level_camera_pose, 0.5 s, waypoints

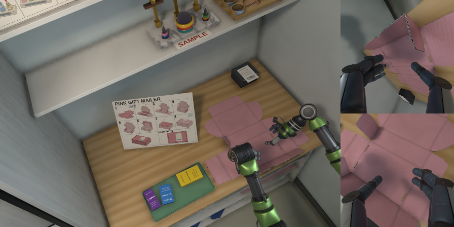R 321 1314 689, -46 86 22, 51 6 86, 64, tips 0 -41 146, 12 41 147, -12 39 147. L 197 1284 575, 51 81 28, -85 45 27, 59, tips 0 39 145, 12 -37 146, -12 -37 146. Base. Camera 1411, -12 83 55, 99 14 0
R580828422454586522551506586064t500500500i500500500m500500500 L549821394551581528415545527059t500500500i500500500m500500500 B500500500

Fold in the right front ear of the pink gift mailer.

R612820413429545554521441578047t500509500i500492500m500493499 L554838410509599505434502575060
